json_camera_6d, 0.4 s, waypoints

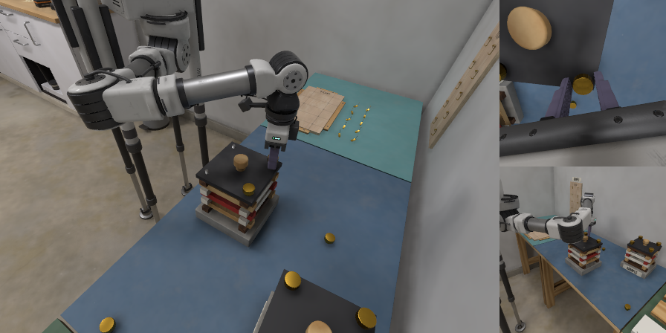R 60 -20 631, -6 72 69, 17 -67 72, 34. Base. Camera 613, 6 -72 -69
{"arm": {"position": [0.060, -0.020, 0.631], "rotation": [-0.983, -0.161, 0.088, 0.175, -0.671, 0.721], "gripper": 0.034}, "base": [0.000, 0.000, 0.000]}

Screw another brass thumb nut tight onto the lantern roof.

{"arm": {"position": [0.060, -0.020, 0.631], "rotation": [-0.981, -0.167, 0.094, 0.183, -0.670, 0.720], "gripper": 0.020}, "base": [0.000, 0.000, 0.000]}
